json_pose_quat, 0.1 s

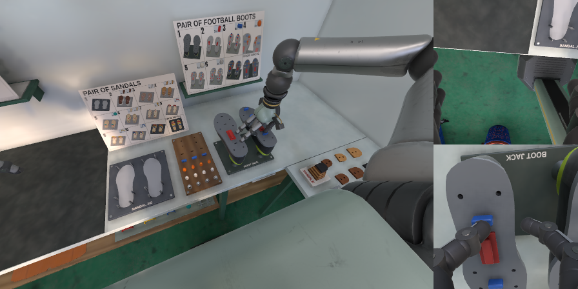R 471 -361 157, 1 0 -100, 1 100 0, 31, tips 0 -25 144, 23 102 129, 0 23 146, -23 102 130. L 452 426 332, 0 0 -100, 0 -100 0, 126, tips 0 76 145, 23 -74 147, 0 -74 147, -23 -74 147. Base. Head -21 53. Camera 119 -24 661, 56 -22 -80, -36 -93 0
{"right": {"position": [0.471, -0.361, 0.157], "rotation": [0.005, 0.006, 1.000, 0.002], "gripper": 0.031, "thumb": [0.000, -0.025, 0.144], "index": [0.023, 0.102, 0.129], "middle": [0.000, 0.023, 0.146], "ring": [-0.023, 0.102, 0.130]}, "left": {"position": [0.452, 0.426, 0.332], "rotation": [0.001, 1.000, 0.000, 0.000], "gripper": 0.126, "thumb": [0.000, 0.076, 0.145], "index": [0.023, -0.074, 0.147], "middle": [0.000, -0.074, 0.147], "ring": [-0.023, -0.074, 0.147]}, "base": [0.000, 0.000, 0.000], "head": [-0.367, 0.926]}

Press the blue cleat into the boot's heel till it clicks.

{"right": {"position": [0.472, -0.358, 0.160], "rotation": [0.002, 0.005, 1.000, 0.017], "gripper": 0.032, "thumb": [0.000, -0.027, 0.148]}, "left": {"position": [0.454, 0.424, 0.332], "rotation": [0.000, 1.000, 0.000, -0.002]}}
